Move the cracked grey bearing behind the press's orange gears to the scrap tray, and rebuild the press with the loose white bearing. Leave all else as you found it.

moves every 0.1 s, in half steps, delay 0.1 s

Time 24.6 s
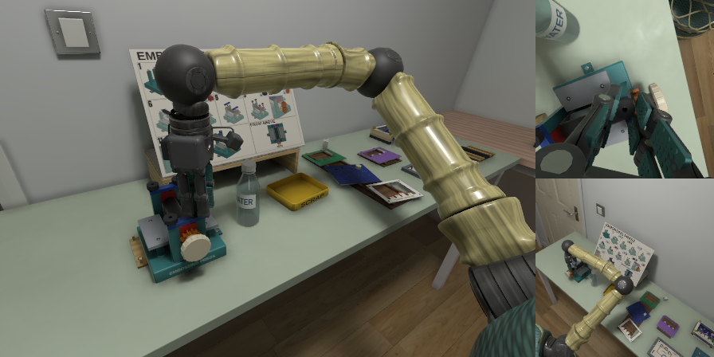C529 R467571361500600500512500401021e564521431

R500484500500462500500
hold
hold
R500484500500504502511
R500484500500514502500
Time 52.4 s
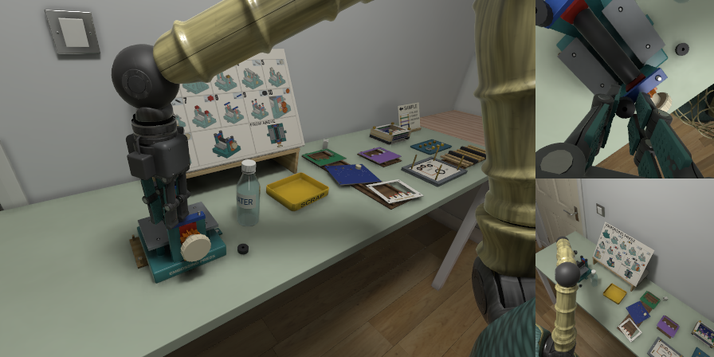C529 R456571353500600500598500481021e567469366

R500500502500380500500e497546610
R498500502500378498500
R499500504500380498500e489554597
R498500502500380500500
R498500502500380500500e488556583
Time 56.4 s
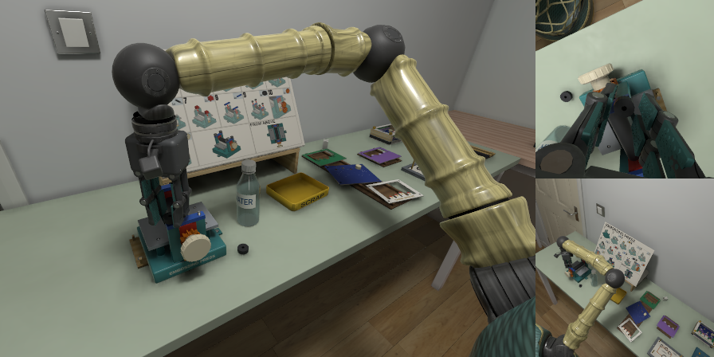C529 R456571354500600500405500531031e558505416

R500498498500612500500
R500500500500612500500e515452459
R500500500502590500481
R502500500502542500500
R500500500500488500500e497510509
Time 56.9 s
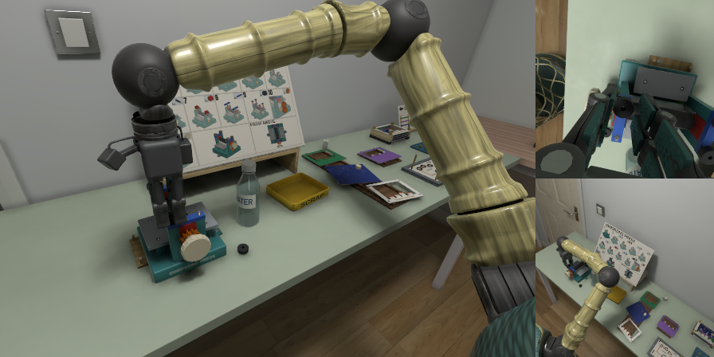C529 R456571353500600500458500591022e562494407

R498500502500436500500
R498500502500404500500e485544539
R498500500500392500500
R498500500500388500500e484550537
R498500500500390500500
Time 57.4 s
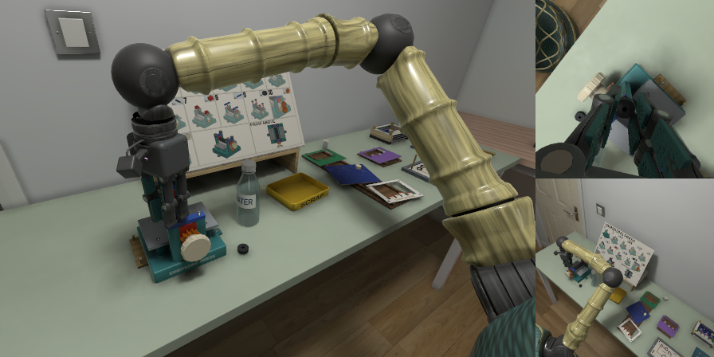C529 R456571353500600501405500531021e558505416

R498500500498390500500e483546531
R498500500498390500500
R498500500500390500500e484544525
R498500500500390500500
R498500500500390500500e483542521
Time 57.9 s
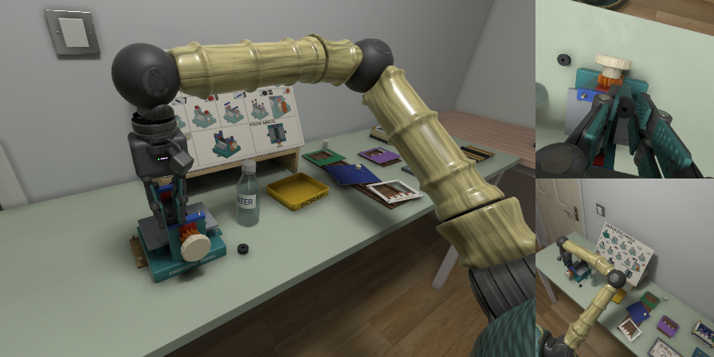C529 R456571353500600500424500435021e554516422

R498498500500390500500
R498496500500390500500e485538517
R498492500500392500500
R498486500500394500500
R498484500500426500500e489520508
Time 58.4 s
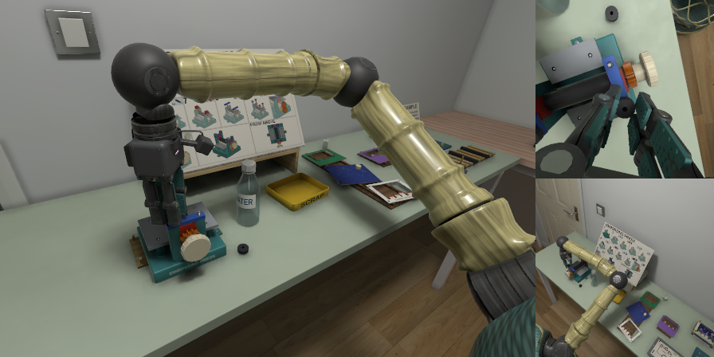C529 R456570353500600500515500401021e550525426

R500492498500468500500
hold
hold
hold
R500500500
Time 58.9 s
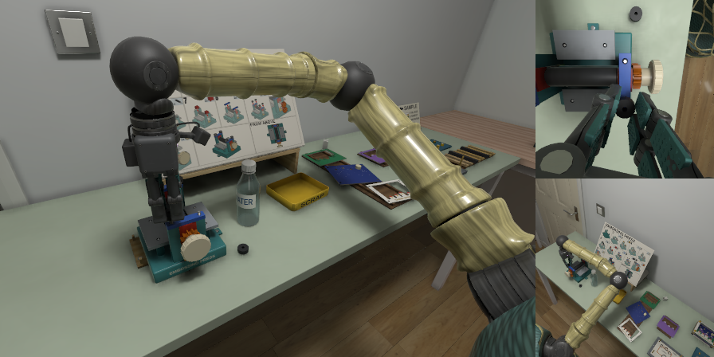C529 R456569353500600500528500404021e549526427

R498494500500512500500
R495472497500546500500
R486458488500578500500e499458472
R465466474500596500500e482454456
R445484465500604500500e468454445
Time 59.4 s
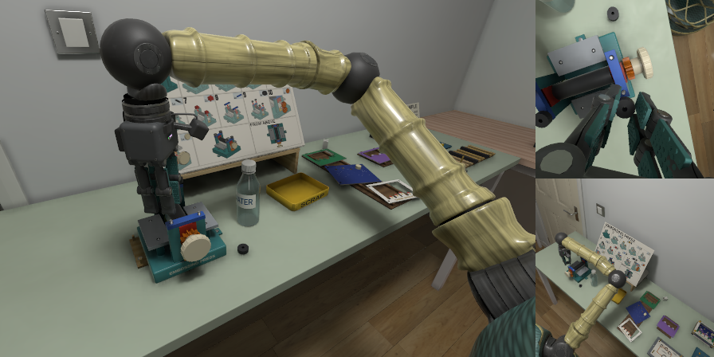C529 R452563351501600500477500403021e548519421

R436496459500608500500e461454438
R438504458502608502500e460458436
R445512463502608502500e467464439
R452524470500608502500e474468446
R463536476500608502500e482472454
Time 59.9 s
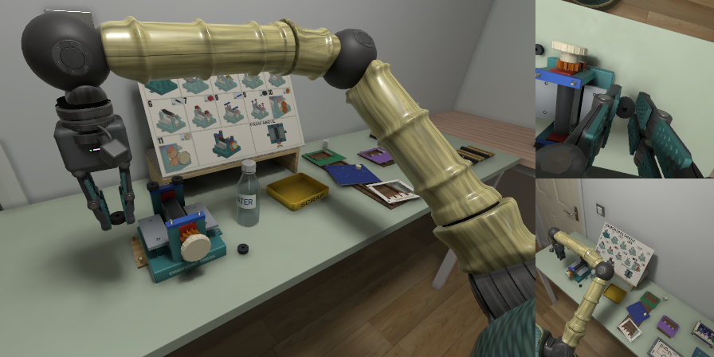C529 R436565341501600500405501468021e538508404

R474548482500608502500e487474462
R486564490500608502500e493478471
R493576495500606500500e495482474
R498582498500606500500e495482474
R500584498500596502500e493486475
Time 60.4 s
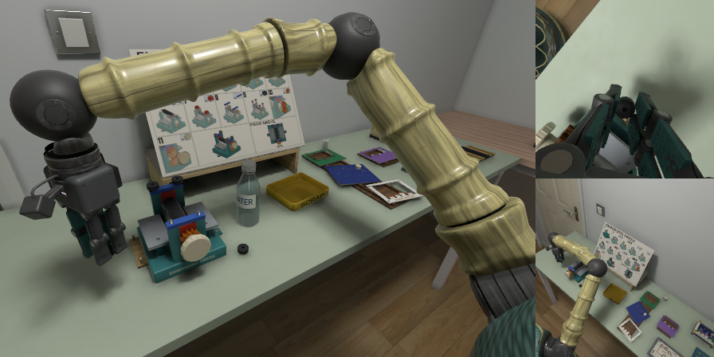C529 R432583338501600500423501564021e535502395

R502584500500562502500
R502580500500528500500
R500562502500510500500
R500542500
R502522498
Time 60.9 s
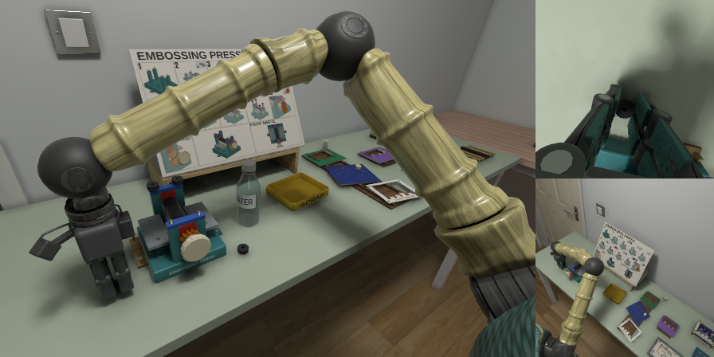C529 R432602339500600500446500584021e532503393

R500512500
R500504500
hold
hold
R500500500
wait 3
R500500500500500500511
